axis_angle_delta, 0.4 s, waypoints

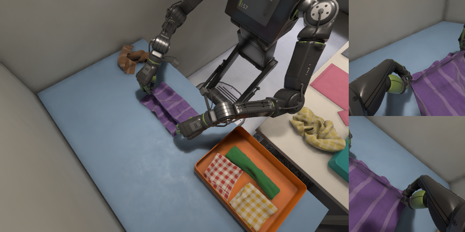R 589 -106 71, 3 9 -100, 99 10 4, 0, tips 16 39 125, 24 50 126, 8 48 126, -10 43 56, -22 42 51. L 595 133 69, -3 -39 -92, -99 14 -3, 0, tips 16 -45 122, 24 -56 126, 6 -51 123, -10 -43 56, -22 -42 51. Base. Camera 874 349 830, -34 -32 -88, -76 65 5

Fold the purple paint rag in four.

right position: 1.4 0.0 -2.2; rotation: -0.16 0.99 -0.01 1.1; gripper: 0.0; thumb: 0.1 2.3 -1.0; index: -0.4 -1.2 -0.5; middle: -0.3 -1.2 -0.7; ring: 0.0 0.0 0.0; little: 0.1 0.0 0.0
left position: 1.5 -0.1 -2.1; rotation: 0.96 0.28 -0.05 2.3; thumb: 0.2 -1.3 -0.5; index: -0.3 1.0 -0.4; middle: -0.1 0.4 -0.2; ring: 0.0 0.0 0.0; little: 0.0 0.0 0.0
base: 0.0 0.0 0.0
